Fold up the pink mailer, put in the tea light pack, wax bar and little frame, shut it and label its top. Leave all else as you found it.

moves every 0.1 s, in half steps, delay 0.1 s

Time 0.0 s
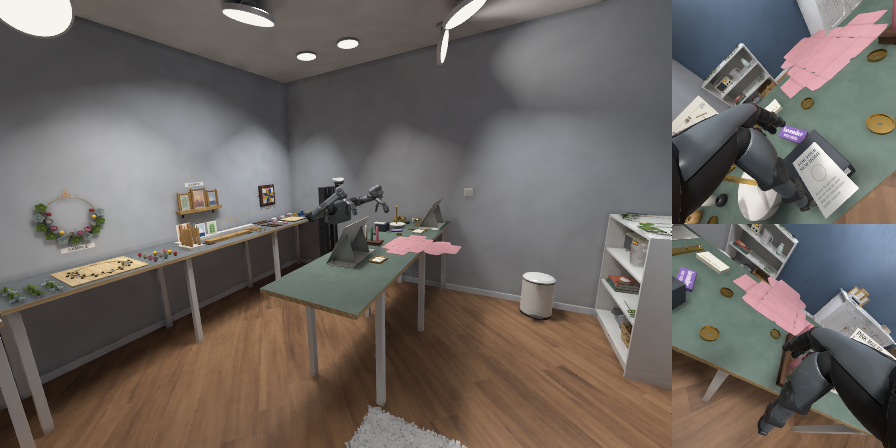C512 R528610871499600501576501435096t517487622i529606624m506607625r482607621e438618893 L605617929499600499424500565096t517513622i529394623m506393625r482393621e613589999

hold
R500498500 L500498500
R500492500e500492500 L500492500e500492500
R500482500e500482500 L500482500e500482500
R500474500e500474500 L499474502e500472500
R499466502e500468500 L499466502e500466500
R499460502e500460500 L500460500e500462500
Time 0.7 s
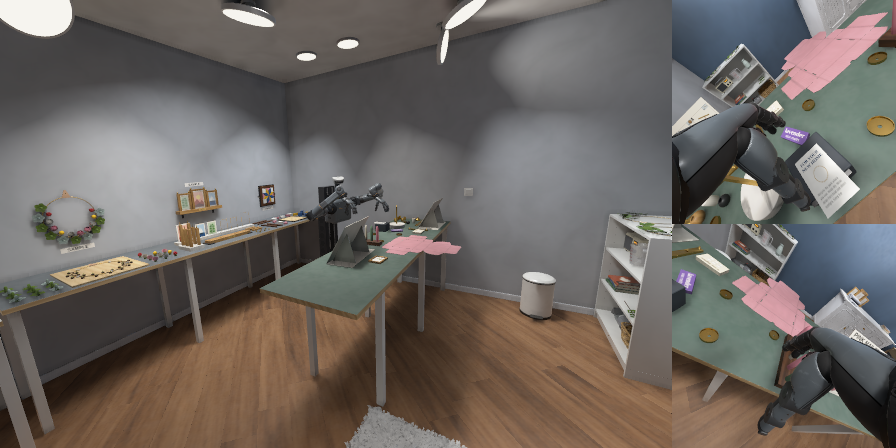C512 R528606871499600501576501435096t517487622i529606624m506607625r482607621e438614893 L605614929499600499424500565096t517513622i529394623m506393625r482393621e613586999

R500452500e500454500 L500454500e499458497
R500448500e503452499 L500448500e498456499
R500458500e501460498 L500456500e500460500
R500460500e500460500 L500460500e500460500
R500460500e500460500 L500460500e500460500
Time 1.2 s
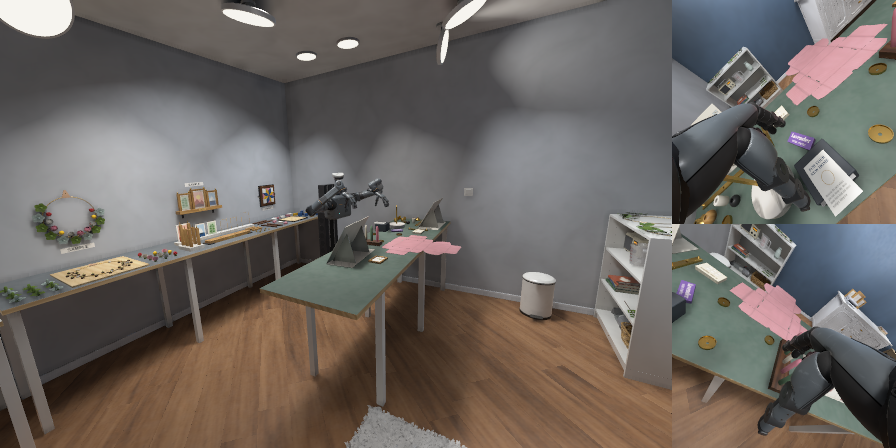C512 R528594871499600501576501435096t517487622i529606624m506607625r482607621e438602893 L605601929499600499424500565096t517513622i529394623m506393625r482393621e613574999

R500462500e500462500 L500462500e500462500
R499464502e500464500 L499464502e500462500
R499464502e500464500 L500464500e500462500
R500460500e500460500 L500460500e500462500
R500462500e500462500 L500464500e500464500
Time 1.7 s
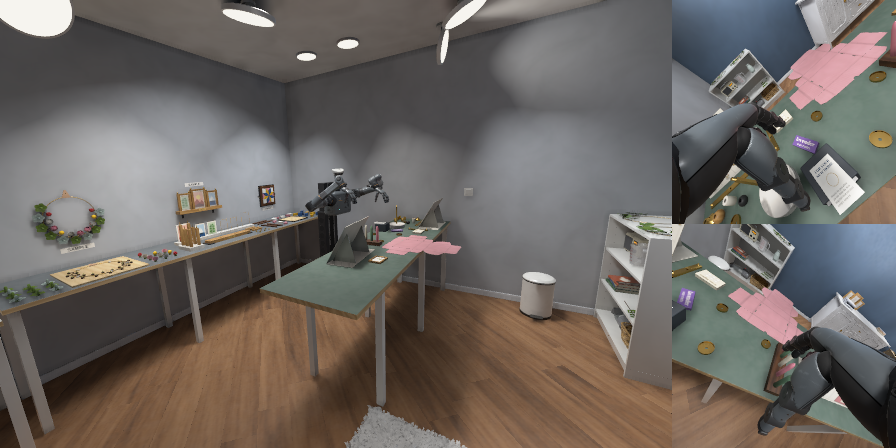C512 R528584872499600501576501435096t517487622i529606624m506607625r482607621e438592893 L605591929499600499424500565096t517513622i529394623m506393625r482393621e613564999

R500464500e500464500 L500464500e500464500
R500464500e500464500 L500464500e500464500
R500462500e500462500 L500462500e500462500
R500462500e500462500 L499462502e500462500
R499462502e500462500 L499460502e500462500
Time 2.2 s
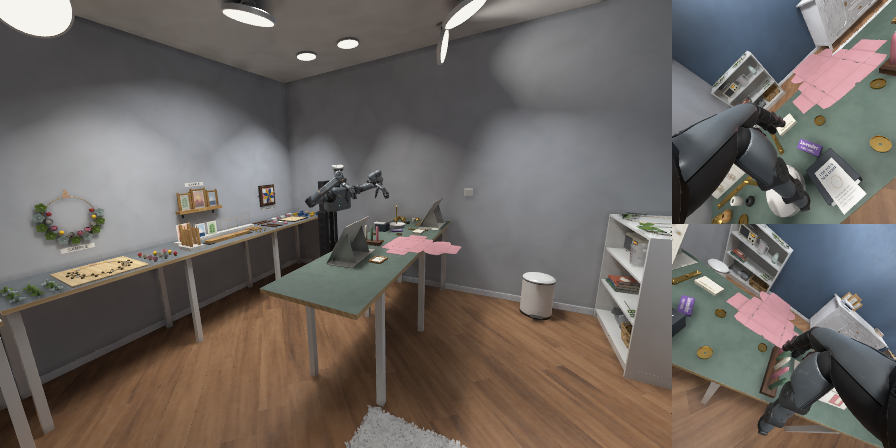C512 R528573871499600501576501435096t517487622i529606624m506607625r482607621e438581893 L605581929499600499424500565096t517513622i529394623m506393625r482393621e613554999

R499466502e500466500 L500466500e500464500
R500464500e500466500 L500466500e500464500
R500464500e500464500 L500464500e500464500
R500464500e500462500 L500462500e500464500
R500464500e500464500 L500464500e500464500
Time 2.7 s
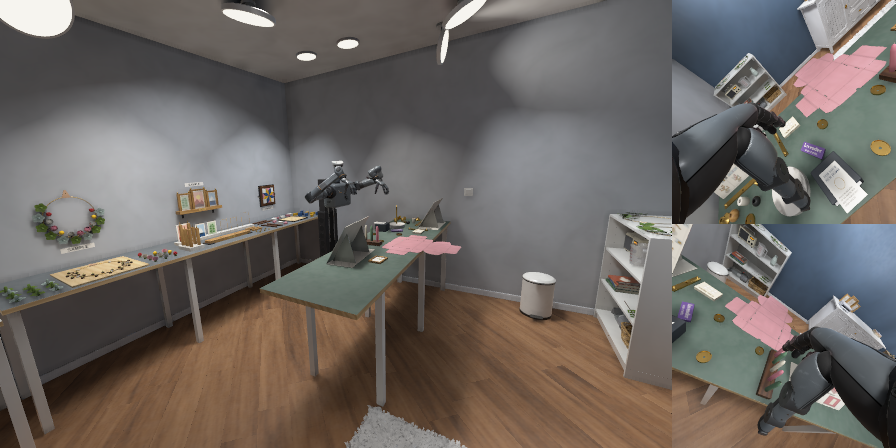C512 R528563871499600501576501435096t517487622i529606624m506607625r482607621e438572893 L605571929499600499424500565096t517513622i529394623m506393625r482393621e613544999

R500464500e500464500 L500464500e500464500
R500466500e500466500 L500466500e500464500
R500464500e500464500 L500464500e500464500
R500462500e500464500 L499462502e500464500
R499462502e500464500 L499462502e500464500
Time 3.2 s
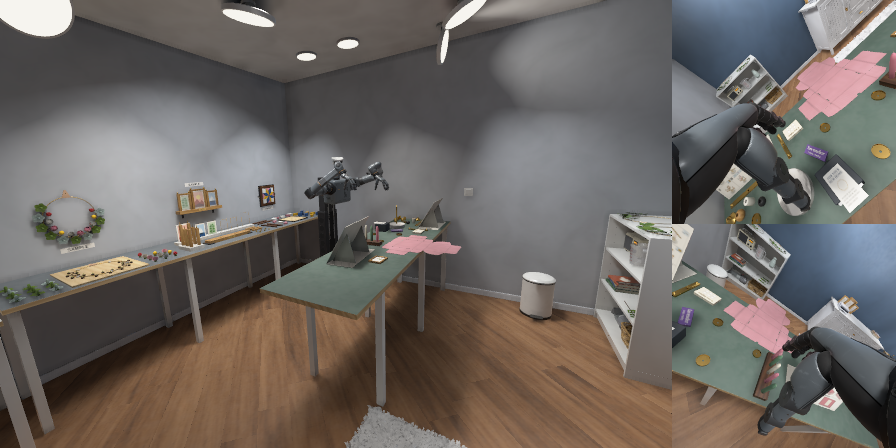C512 R528554871499600501576501435096t517487622i529606624m506607625r482607621e438562893 L605561929499600499424500565096t517513622i529394623m506393625r482393621e613534999

R499464502e500464500 L500464500e500464500
R500464500e500464500 L500464500e500464500
R500464500e500464500 L500464500e500464500
R500464500e500464500 L500464500e500464500
R500466500e500466500 L500468500e502466501
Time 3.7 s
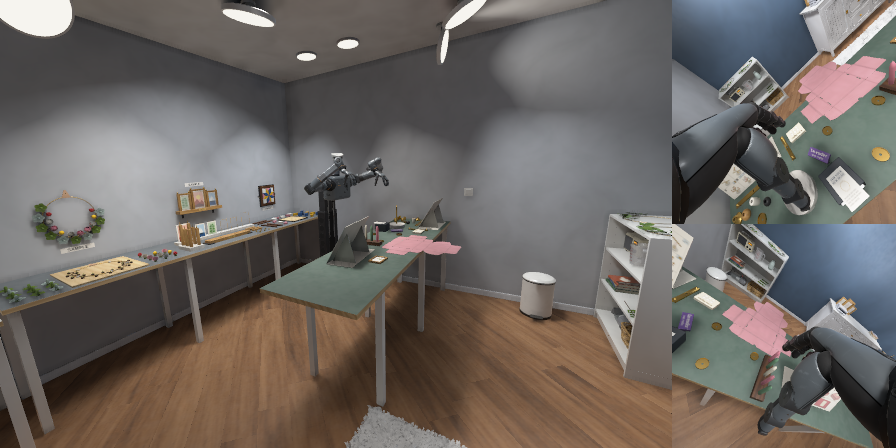C512 R528544871499600501576501435096t517487622i529606624m506607625r482607621e438552893 L605551929499600499424500565096t517513622i529394623m506393625r482393621e613524999

R500472500e497470501 L500472500e502466501
R499480502e497478503 L500480500e502474501
R500490500 L499490502e501486503
hold
hold
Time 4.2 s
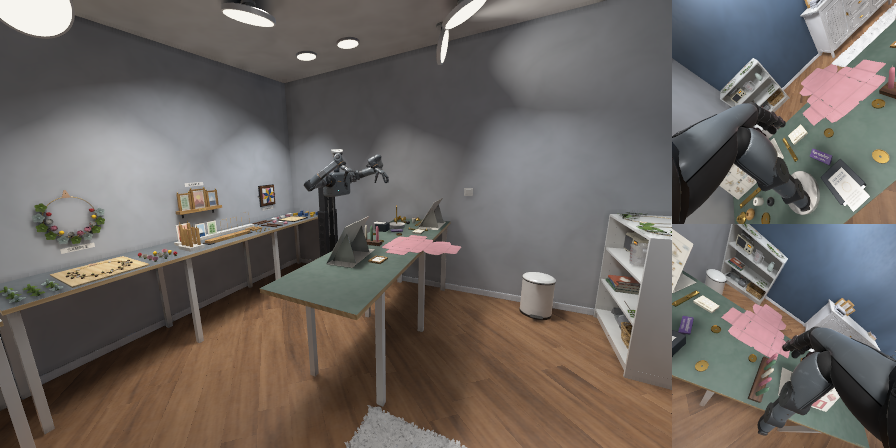C512 R528537872499600501576501435096t517487622i529606624m506607625r482607621e438545893 L605545929499600499424500565096t517513622i529394623m506393625r482393621e613516999

R500498500
hold
L500498500
hold
L496500500499500502500
L489504500497502508500
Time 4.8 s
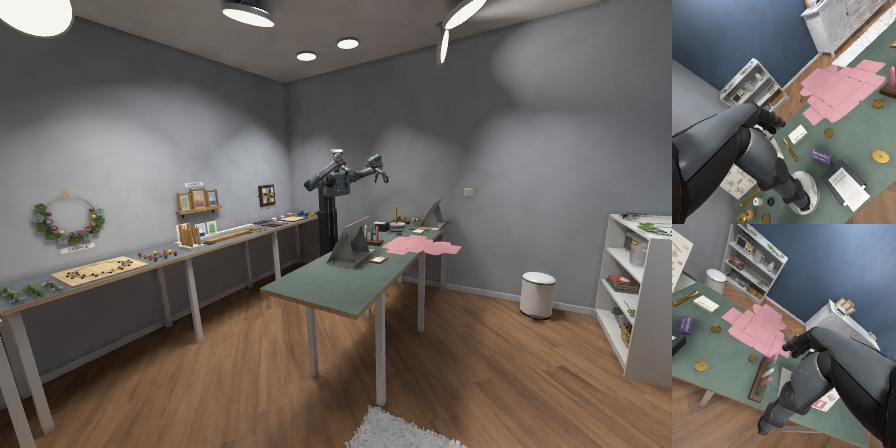C512 R528537871499600501576501435096t517487622i529606624m506607625r482607621e438545893 L605545929499600499424500565096t517513622i529394623m506393625r482393621e613516999

L483506500498502512500
L476508502496502518500e502504507
L468508501494502523500e503506514
L461508501492502529500e505510517
L452506502489502534500e505512517
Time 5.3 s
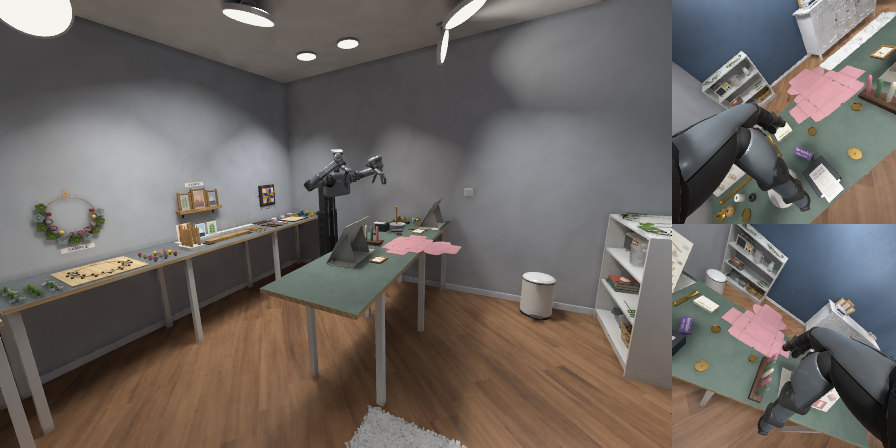C512 R528537871499600501576501435096t517487622i529606624m506607625r482607621e438545893 L597547929484599496426491567096t517513622i529394623m506393625r482393621e614518999

L445502503489502541500e506516519
L441496504489500547500e505516521
L438488505488498551500e505520521
L438480507488496557500e505520527
L437468509489494564500e504520529
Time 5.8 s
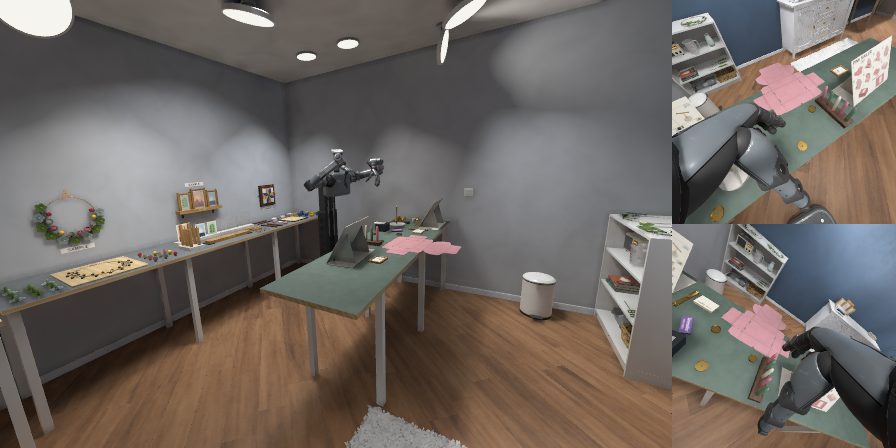C512 R528537871499600501576501435096t517487622i529606624m506607625r482607621e438545893 L580545929445582486435468569096t517513622i529394623m506393625r482393621e615522999

L442458508490490569500e503522527
L450446507490486573500e503524533
L463434508491482578500e500522534
L478424507493480583500e500524536
L496418505498476587500e499524538
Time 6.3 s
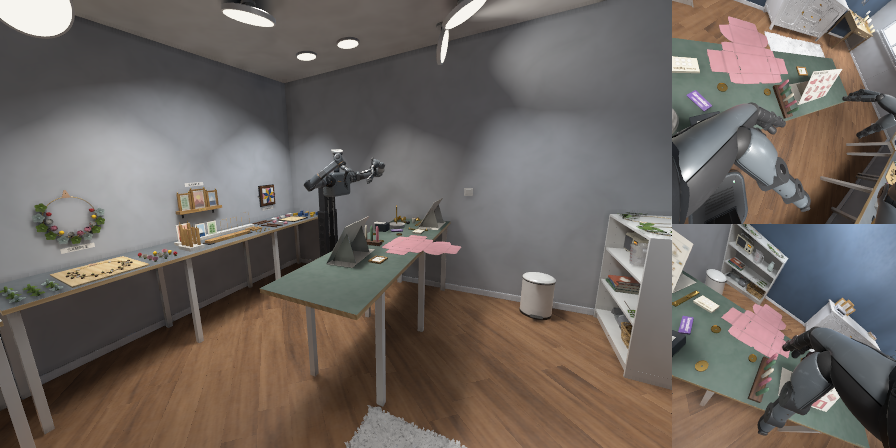C512 R528537871499600501576501435096t517487622i529606624m506607625r482607621e438545893 L566529931409529471459437566096t517513622i529394623m506393625r482393621e616528999

L519416501501474590500e497520537
L541418498504470593500e496520541
L564424494508466599500e494520540
L585432489513462609500e493524536
L601446480521458623500e494526528
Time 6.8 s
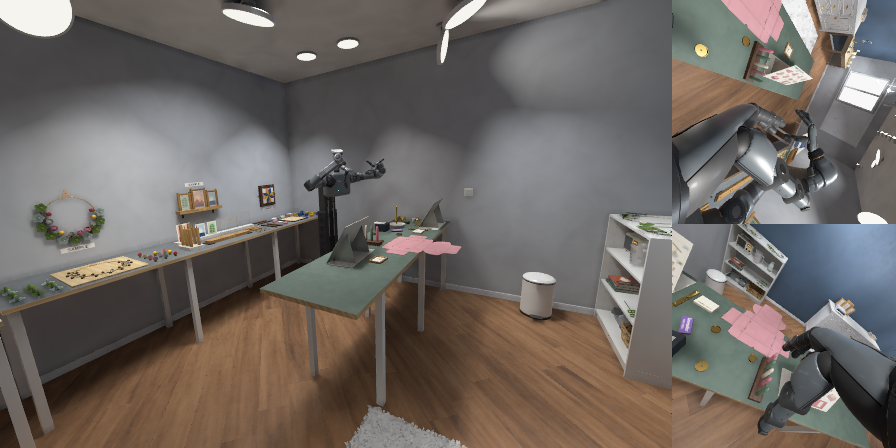C512 R528537871499600501576501435096t517487622i529606623m506607625r482607621e438545893 L577504929429455446508418557096t517513622i529394623m506393625r482393621e615533999

L608468472528456632500e497534514
L602496467533460638500e499536502
L590524469532464640500
L577552477533468638500
L562578487535470636500
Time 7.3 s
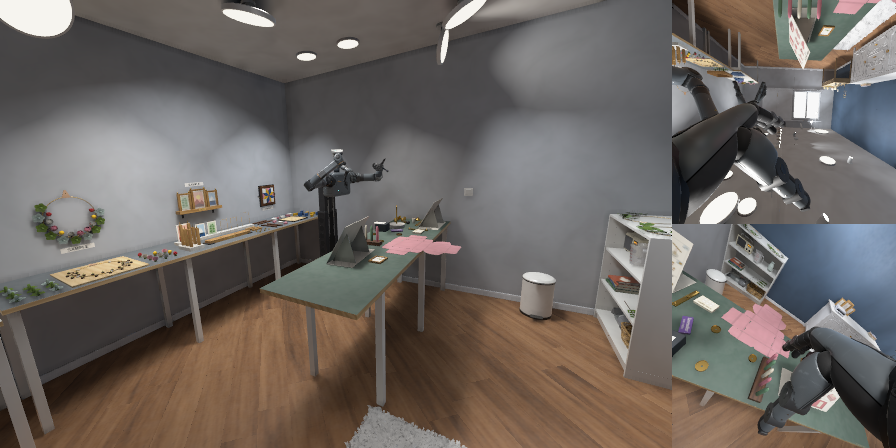C512 R528537871499600501576501435096t517487622i529606624m506607625r482607621e438545893 L607502921528448419574458553096t517513622i529394623m506393625r482393621e615541999

L548596498537470633500
L536612511537466626500
L532622524539464614500e496528499
L535620538542464594500e495522507
L537608550545472570500e495510513
